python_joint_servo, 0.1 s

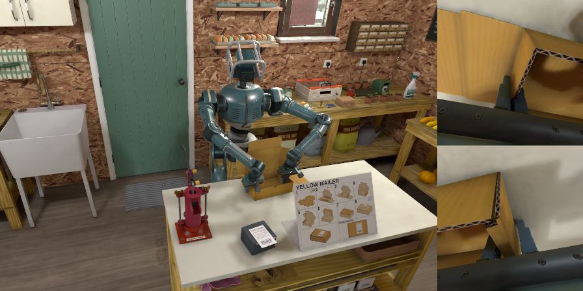R joints 86 5 -118 63 -64 78 39, 446 -35 18, -36 -5 -93, 21 -98 -2, 26. L joints 81 43 -107 99 91 -72 -113, 401 191 17, -19 -4 -98, 21 -98 0, 3. Torso joints 461. Base. Camera 1770 -472 1090, -85 16 -50, 17 98 3
right.servo_j([1.494, 0.084, -2.054, 1.094, -1.124, 1.365, 0.680])
right.gripper.move(0.026)
left.servo_j([1.417, 0.757, -1.872, 1.734, 1.585, -1.265, -1.969])
left.gripper.move(0.003)
torso.move(0.461)
base.move(0.000, 0.000, 0.000)

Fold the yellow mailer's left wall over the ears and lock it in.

right.servo_j([1.519, 0.114, -2.072, 1.170, -1.173, 1.301, 0.728])
right.gripper.move(0.000)
left.servo_j([1.389, 0.741, -1.884, 1.698, 1.575, -1.245, -1.984])
left.gripper.move(0.000)
torso.move(0.460)
